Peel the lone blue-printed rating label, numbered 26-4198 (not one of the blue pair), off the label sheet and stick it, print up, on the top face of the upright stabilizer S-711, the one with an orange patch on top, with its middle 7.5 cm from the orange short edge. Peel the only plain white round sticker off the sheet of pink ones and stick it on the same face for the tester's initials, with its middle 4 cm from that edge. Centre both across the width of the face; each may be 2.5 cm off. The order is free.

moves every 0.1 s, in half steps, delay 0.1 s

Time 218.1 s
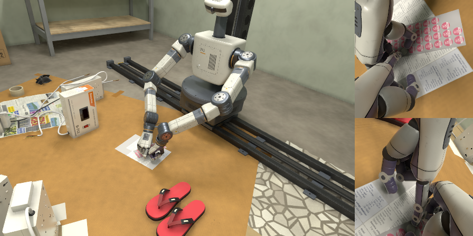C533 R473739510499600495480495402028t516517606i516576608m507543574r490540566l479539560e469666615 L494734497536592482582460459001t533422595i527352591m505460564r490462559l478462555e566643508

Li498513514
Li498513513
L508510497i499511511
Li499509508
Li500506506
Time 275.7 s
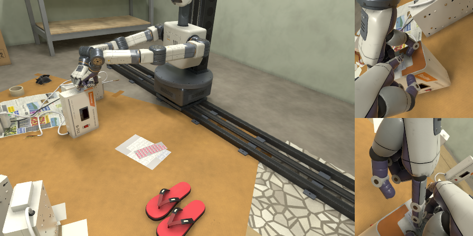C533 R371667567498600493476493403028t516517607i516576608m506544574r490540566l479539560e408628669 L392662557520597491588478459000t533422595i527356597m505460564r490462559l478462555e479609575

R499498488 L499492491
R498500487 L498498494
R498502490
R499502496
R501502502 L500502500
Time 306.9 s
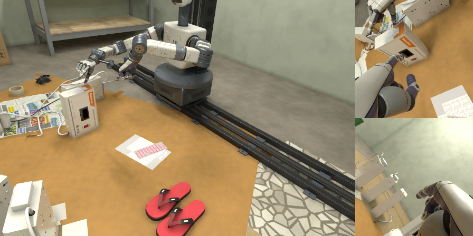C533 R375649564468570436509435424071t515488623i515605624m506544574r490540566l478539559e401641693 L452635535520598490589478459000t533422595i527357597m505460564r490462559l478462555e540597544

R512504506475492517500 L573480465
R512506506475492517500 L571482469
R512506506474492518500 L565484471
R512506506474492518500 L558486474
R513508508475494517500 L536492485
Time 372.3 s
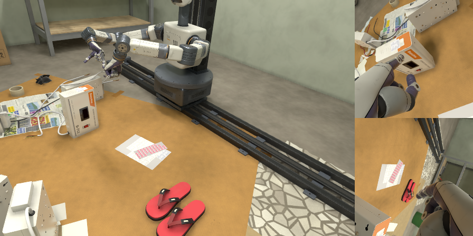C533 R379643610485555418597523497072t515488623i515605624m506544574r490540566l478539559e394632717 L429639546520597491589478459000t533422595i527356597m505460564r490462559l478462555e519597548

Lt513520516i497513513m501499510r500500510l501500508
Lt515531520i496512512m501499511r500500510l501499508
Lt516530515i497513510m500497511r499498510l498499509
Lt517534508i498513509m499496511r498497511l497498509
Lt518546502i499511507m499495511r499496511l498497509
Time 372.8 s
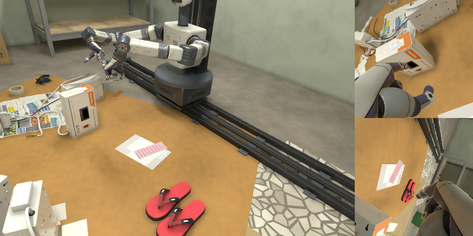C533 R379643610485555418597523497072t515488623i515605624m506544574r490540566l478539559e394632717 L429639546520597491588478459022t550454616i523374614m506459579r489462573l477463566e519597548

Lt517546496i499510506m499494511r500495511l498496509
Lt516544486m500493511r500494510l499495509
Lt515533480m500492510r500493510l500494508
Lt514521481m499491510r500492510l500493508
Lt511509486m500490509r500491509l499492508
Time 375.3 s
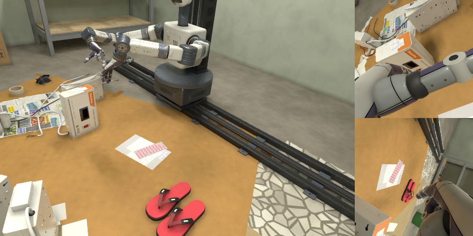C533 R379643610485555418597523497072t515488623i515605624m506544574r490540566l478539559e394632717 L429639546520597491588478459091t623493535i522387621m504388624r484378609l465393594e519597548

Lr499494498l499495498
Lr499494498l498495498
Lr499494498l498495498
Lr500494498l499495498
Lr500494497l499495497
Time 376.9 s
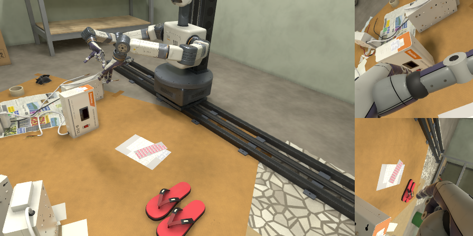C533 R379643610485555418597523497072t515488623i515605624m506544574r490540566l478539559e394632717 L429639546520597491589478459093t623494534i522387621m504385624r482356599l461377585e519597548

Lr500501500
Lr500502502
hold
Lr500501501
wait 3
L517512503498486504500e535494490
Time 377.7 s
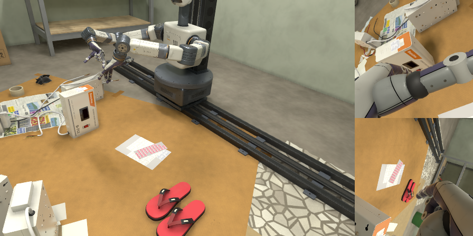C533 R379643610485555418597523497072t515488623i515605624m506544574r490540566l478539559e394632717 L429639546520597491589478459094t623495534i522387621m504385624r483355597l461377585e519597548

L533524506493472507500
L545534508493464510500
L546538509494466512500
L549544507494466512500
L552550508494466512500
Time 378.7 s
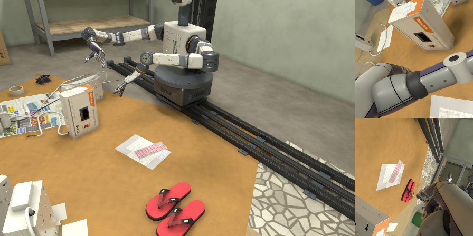C533 R379643610485555418597523497072t515488623i515605624m506544574r490540566l478539559e394632717 L449660549511599488599491512094t623495534i522387621m504385624r483355597l461377585e549603543

L538584515494466509500e517530500
L532588517494466509500e506540498
Re501500502 L528592519493464510500e497550500
L524594520493464510500e487554499
L519598523494464512500e474558501
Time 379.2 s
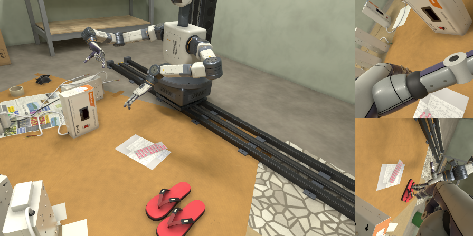C533 R379643610485555418597523497072t515488623i515605624m506544574r490540566l478539559e394632717 L458682553506599485591501542094t623495534i522387621m504385624r482355597l461377585e554612543

L513600525494466512500e457564506
L508600526493466510500
L503598525493466510500
L498598526493464510500
L494594526493464510500e436578528
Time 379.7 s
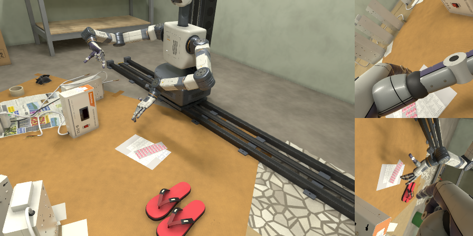C533 R379643610485555418597523497072t515488623i515605624m506544574r490540566l478539559e394632717 L461707559502598480573512567094t623495534i522387621m504385624r483355597l461377585e544629545

L490590527493466510500e435576536
L486584525493466510500e440576543
L487578524493468510500e446574545
L491566519495480506500
L495554513
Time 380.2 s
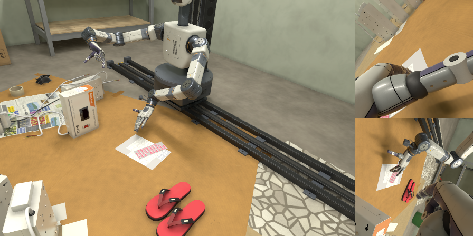C533 R379643610485555418597523497072t515488623i515605624m506544574r490540566l478539559e394632717 L459728565500597475551522584094t623495534i522387621m504385624r483355597l461377585e529649554

L499530506
L500512503500500500500
hold
hold
hold
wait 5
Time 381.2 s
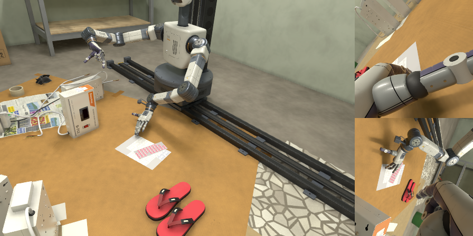C533 R379643610485555418597523497072t515488623i515605624m506544574r490540566l478539559e394632717 L458737567500596473545524586094t623495534i522387621m504385624r483355597l461377585e526654557

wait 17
L500502500
L500506500
L500510500
L500512500
L501512502
L501512502
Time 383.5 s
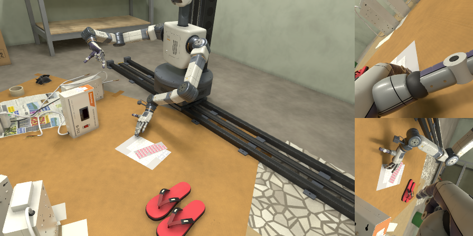C533 R379643610485555418597523497072t515488623i515605624m506544574r490540566l478539559e394632717 L458739567500596473545524586094t623495534i522387621m504385624r483355597l461377585e526655558

L500512500
L499510498
L498508501
L498508501
L500500500i501501501m501502501
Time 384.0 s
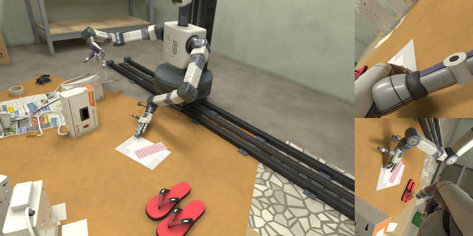C533 R379643610485555418597523497072t515488623i515605624m506544574r490540566l478539559e394632717 L458741567500596473545524586095t623495534i521386621m503384624r483355597l461377585e526657559

Lm502503502
Li502503501m503505503
hold
Li501499500m501504501
Li500492496m500503500
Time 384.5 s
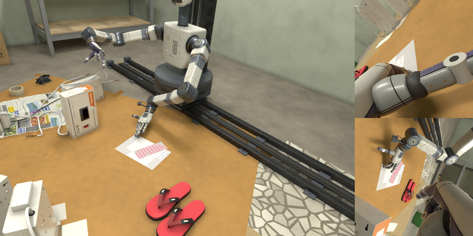C533 R379643610485555418597523497072t515488623i515605624m506544574r490540566l478539559e394632717 L458741567499596472544525586092t623495533i523390623m505386625r483355597l461377585e526657559

Li499492496m499502498
L498502497502504499500i498492496m499501498
L492500489504506499500i499498499m498501498
L487500478504510499500i500502501m499500500
L483500473502512499500m500498501
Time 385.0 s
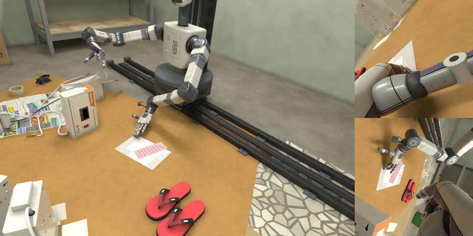C533 R379643610485555418597523497072t515488623i515605624m506544574r490540566l478539559e394632717 L457741566499597474547523585096t623496533i521383619m503387622r483355597l461377585e526656558

L480498468500514500500i501503501m501501503
L475496464500518500500m503503504
L473496458500520500500i500501500m503503504
L471496455500520500500m503502502
L469496453502522499500i500501501m502500499
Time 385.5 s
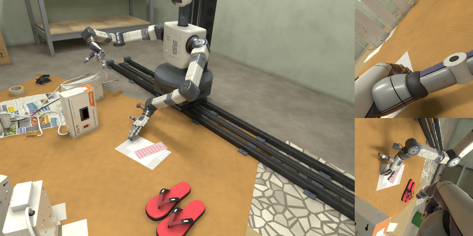C533 R379643610485555418597523497072t515488623i515605624m506544574r490540566l478539559e394632717 L451740556496596474559523577094t623496533i522387621m505386627r483355597l461377585e528652556

L467494450503522500500i500501501m500498497
L466494448501524502500i500499500m497493494
L465492447498524501500i500499500m497498498
L464492445500524500500
L465492447501522502500m500502502
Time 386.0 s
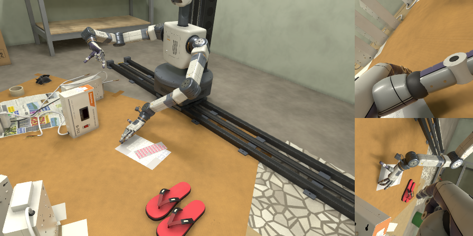C533 R379643610485555418597523497072t515488623i515605624m506544574r490540566l478539559e394632717 L443739545491597476573523565096t623496533i522387621m504383622r483355597l461377585e528647553

L465492447501522502500
L464494449500522500500
L467492453500522500500m500501500
L469492456498520501500
L474496460498516501500
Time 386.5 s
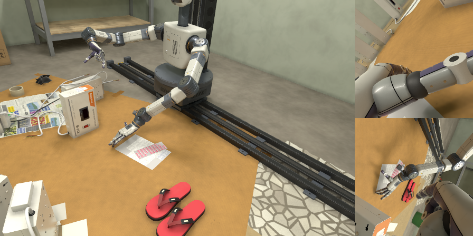C533 R379643610485555418597523497072t515488623i515605624m506544574r490540566l478539559e394632717 L433737530486597479585522548095t623496533i522387621m504385624r483355597l461377585e525644552

L476496466501514502500
L481496469501512502500
L483496475500510500500
L488498486500506500500
L495498493
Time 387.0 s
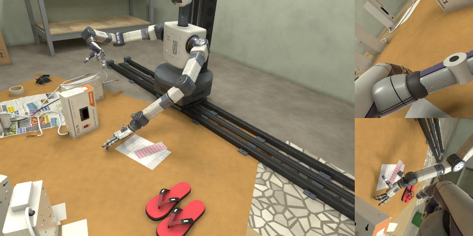C533 R379643610485555418597523497072t515488623i515605624m506544574r490540566l478539559e394632717 L428736523484597480590523538094t623496533i522387621m504385624r483355597l461377585e521643553

hold
hold
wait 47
Lm500488496r502513513
Lr503515514
Lm500490497r503516513
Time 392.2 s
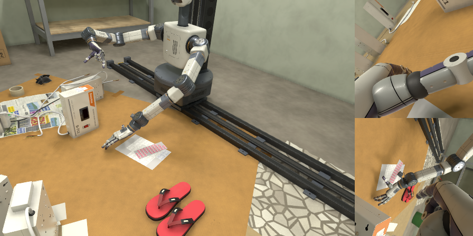C533 R379643610485555418597523497072t515488623i515605624m506544574r490540566l478539559e394632717 L427736522483597480590523538096t623496533i522387621m504378622r484362605l461377585e520643553

Lm500496499r502516510
Lr501514507
hold
hold
Lr500501501
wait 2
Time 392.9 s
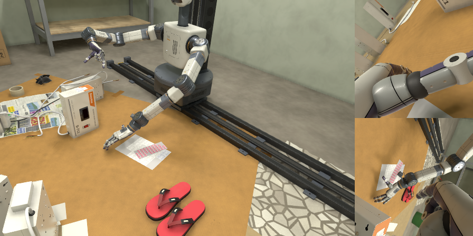C533 R379643610485555418597523497072t515488623i515605624m506544574r490540566l478539559e394632717 L427736522483597480590523538096t623496533i522387621m504372620r486384618l461377585e520643553

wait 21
L512496516501494502500
L523492535502486503500
L533492550505480504500
L539494558506476505500e545504490
L544496567507474507500e544510493
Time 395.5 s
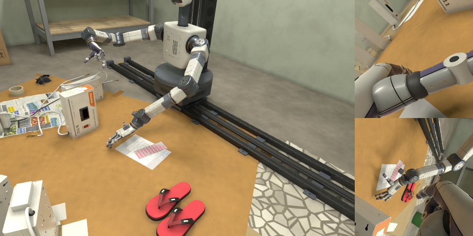C533 R379643610485555418597523497072t515488623i515605624m506544574r490540566l478539559e394632717 L431735528483597481586524545096t623496533i522387621m504372620r486384619l461377585e526643552

L548498571507472507500e540516498
L549502573507470507500e537522503
L550504575507470507500e530526508
L550508575509470509500e525530512
L549510573507470507500e519530513
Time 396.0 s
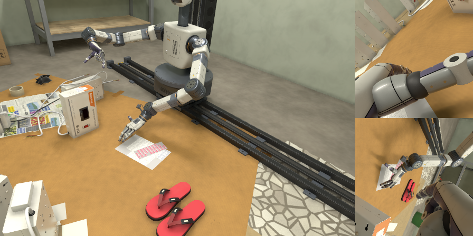C533 R379643610485555418597523497072t515488623i515605624m506544574r490540566l478539559e394632717 L443734546481597482570526567096t623496533i522387621m504372620r486384619l461377585e536648552

L546512568507472507500e513532515
L542514566508474504500
L536516555506478505500
L529516545505482504500
L521520529
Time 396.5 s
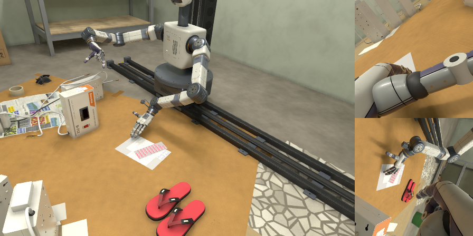C533 R379643610485555418597523497072t515488623i515605624m506544574r490540566l478539559e394632717 L454737563479596484550525583096t623496533i522387621m504372620r486384619l461377585e540656556

L510522515
L505520504
L501514502500500500500
hold
L500506500r501502500
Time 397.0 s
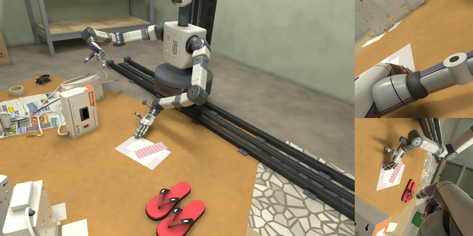C533 R379643610485555418597523497072t515488623i515605624m506544574r490540566l478539559e394632717 L457741567479596484546524585096t623496533i522387621m504372620r486384619l461377585e540660558

Li500501501r501503500
Li500502501r501504501
Li499504502
Li499502501r500504502
Lr499504503
hold
Li500501500r498503503
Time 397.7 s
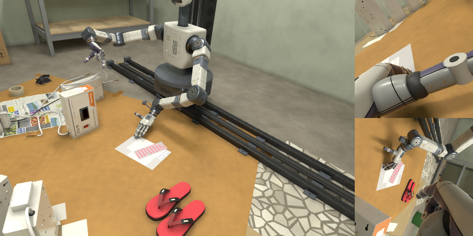C533 R379643610485555418597523497072t515488623i515605624m506544574r490540566l478539559e394632717 L457741567479596483546525585096t623496533i521387621m504372620r487385619l461377585e540660559

hold
Li501499500r499503501
Li502493497r499501499
L500506500i502492496r500496496
L497506492503504498500i502492496r500496496
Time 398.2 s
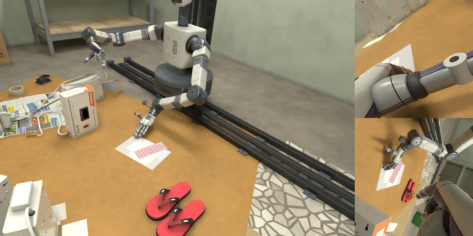C533 R379643610485555418597523497072t515488623i515605624m506544574r490540566l478539559e394632717 L457742567479596483546525585096t623496533i523386621m504372620r486384619l461377585e540660559

L490504483502508499500i500499500r501499498e498484490
L485502472502514499500i498504502r501503501
L480500468503516500500r502506504
L480502465502516499500i499506503m501500500r501507505
L480504465502518499500i499507503r500507505
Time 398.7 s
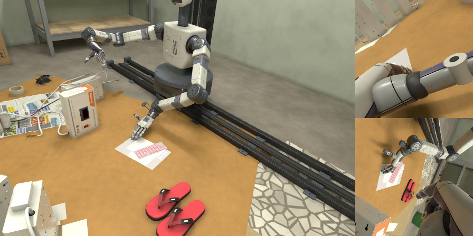C533 R379643610485555418597523497072t515488623i515605624m506544574r490540566l478539559e394632717 L454742562478596485554525580096t623496533i522385620m504372620r488384618l461377585e540657557

L480504465502518499500i500507503r499507505
L480506468503518500500r498505503
L483508473504514499500i501500500m499500500r497502501
L488510476503512498500i501496498r496498498e493486493
L494510485i501492496r497493495
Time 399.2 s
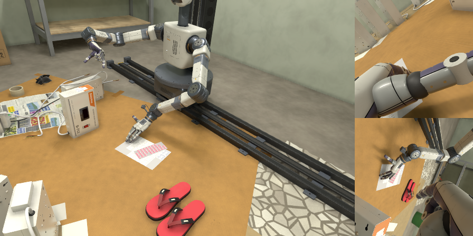C533 R379643610485554418597523497072t515488623i515605624m506544574r490540566l478539559e394632717 L448741554475596488565526572096t623496533i522391623m504372620r486387621l461377585e541654554

Li500490495r498493495
Li499495498r501494495
Li499502501r504499498
Lr504504502
Li500505502m501501500r502505504
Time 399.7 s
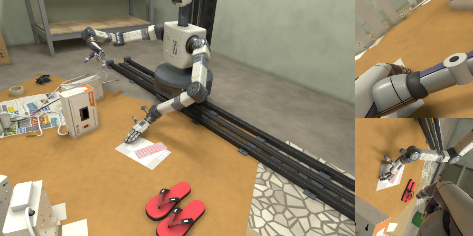C533 R379643610485555418597523497072t515488623i515605624m506544574r490540566l478539559e394632717 L448742553476596489566525571096t623496533i522383619m504371620r486379614l461377585e539652554

Li500506503r499504503
Li500504502r498503503
Li500501500m500499500r498505503
Li500499500r498506504
Li500497498r498507503
Li500495497r499507503
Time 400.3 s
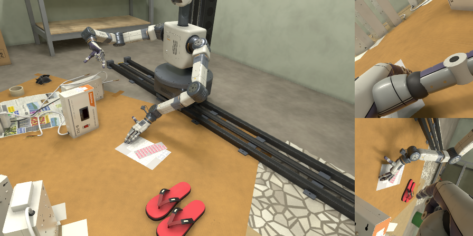C533 R379643610485555418597523497072t515488623i515605624m506544574r490540566l478539559e394632717 L448742552475596489566525571096t623496533i522387621m505371620r486384619l461377585e540652554

Li500498499r500507502
Li500501501r500505501
Li500503502r500503500
Lr500504500
Li500502501
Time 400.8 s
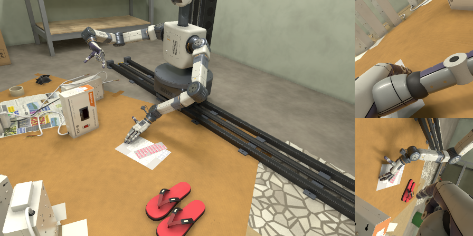C533 R379643610485555418597523497072t515488623i515605624m506544574r490540566l478539559e394632717 L448742552476596489566525570096t623496533i522385620m505371620r486384618l461377585e540652554

Li500503501r501505502
Li499504502r501504503
Li499505502r500504504
Li499505502
hold
Li499502501
Li499503501r499503500
Lr499500498
Li500501501r499498497
Li500504502r500499498
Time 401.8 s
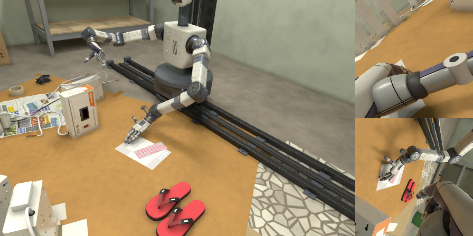C533 R379643610485555418597523497072t515488623i515605624m506544574r490540566l478539559e394632717 L448741552475596488566526571096t623496533i521389622m505371620r486385619l461377585e540652554

Li500507503
Li500507503r501501501
Li500505502
Li500502501r500501502
Li501500500
Li500498499
Li500497498
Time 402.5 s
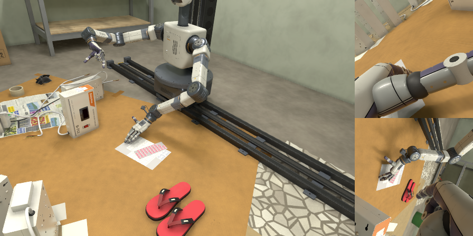C533 R379643610485555418597523497072t515488623i515605624m506544574r490540566l478539559e394632717 L448742552475596489566525571096t623496533i522388622m505371620r487384618l461377585e540652554

Li499495498r500502501
Li499492496
Li499492496r500504502
Li500499500
Li502493495m500487492r498488494
Li503493495m500483488r497483490
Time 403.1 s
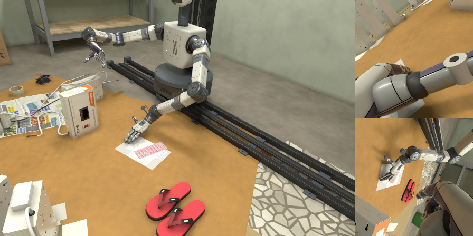C533 R379643610485555418597523497072t515488623i515605624m506544574r490540566l478539559e394632717 L448742552475596489566525571096t623496533i521381618m505371620r487384619l461377585e540652554

Li503489493m500485489r496483489
Li502489491m500490492r497484487
Lr498486486
Lm500495496r499492491
Lm500496497
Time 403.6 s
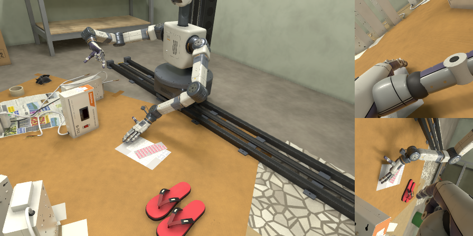C533 R379643610485555418597523497072t515488623i515605624m506544574r490540566l478539559e394632717 L448742553476596489566524571096t623496533i525367607m505351605r482358601l461377585e539652554

hold
Lr500500501
hold
hold
Lr500501500
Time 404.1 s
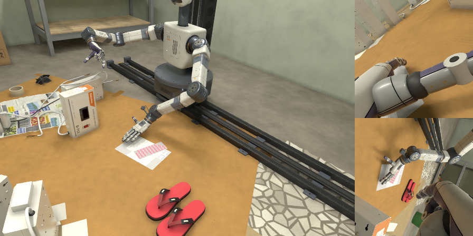C533 R379643610485555418597523497072t515488623i515605624m506544574r490540566l478539559e394632717 L448742553476596489566524571096t623496533i525365606m505346602r482354597l461377585e539652554

Lr500499499
Lr500498497
Lr500497496
hold
Lr500497496
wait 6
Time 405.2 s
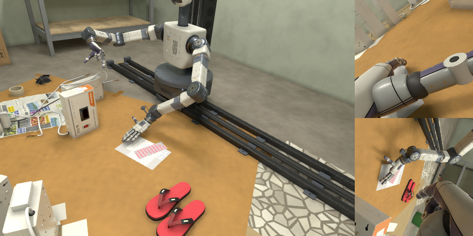C533 R379643610485555418597523497072t515488623i515605624m506544574r490540566l478539559e394632717 L448742553476596489566524571096t623496533i525365606m505346602r482354597l461377585e539652554

hold
hold
Lr500499498
hold
hold
Lr500497496
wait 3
L519492496
L540484494499498496500
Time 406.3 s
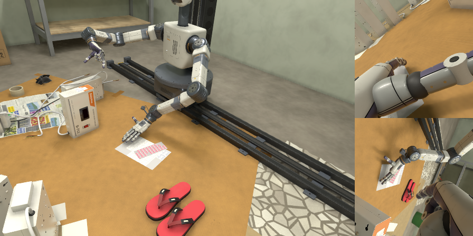C533 R379643610485555418597523497072t515488623i515605624m506544574r490540566l478539559e394632717 L448742553476596489566524571096t623496533i525365606m505346602r483354597l461377585e539652554

L558480488498496494500
L565480488498496494500
L574482487498496494500
L581484487498496494500e558468488
L586488486497494492500e557468491
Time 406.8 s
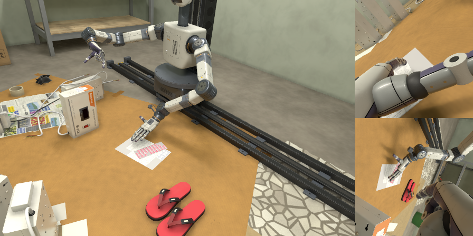C533 R379643610485555418597523497072t515488623i515605624m506544574r490540566l478539559e394632717 L465737550481597487565522573096t623496533i525365606m505346602r483354597l461377585e551647551

L589492484497494492500e558470496
L592496484497494492500
L594498485497494492500
L593502486497494492500
L592506484497494492500
